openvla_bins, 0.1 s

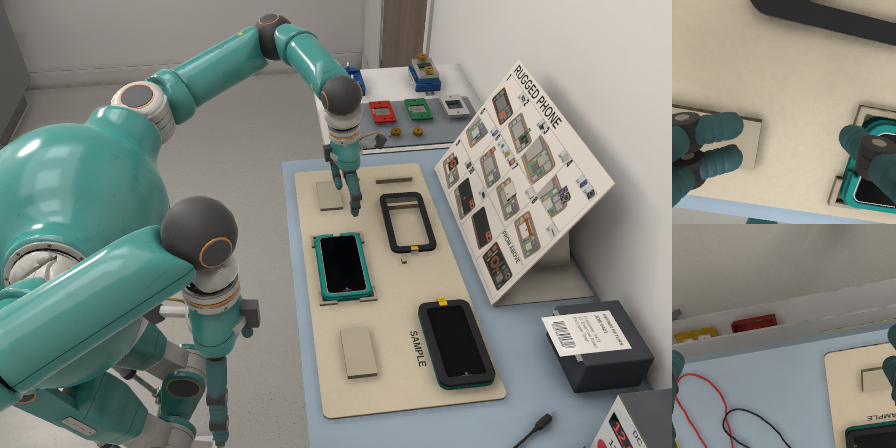R -129 185 736, 1 75 66, 1 -66 75, 126, tips 0 -75 146, 12 74 147, -12 74 147. L 26 -57 1244, 7 74 67, 26 64 -73, 59, tips 0 44 144, 12 -31 132, -12 -32 133. Base. Camera 834, -1 -75 -66

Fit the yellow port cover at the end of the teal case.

128 128 128 128 128 128 255 128 128 128 128 128 128 128 128 128 130 120 137 129 154 152 84 128 124 124 128 129 128 128 130 128 128 128 128
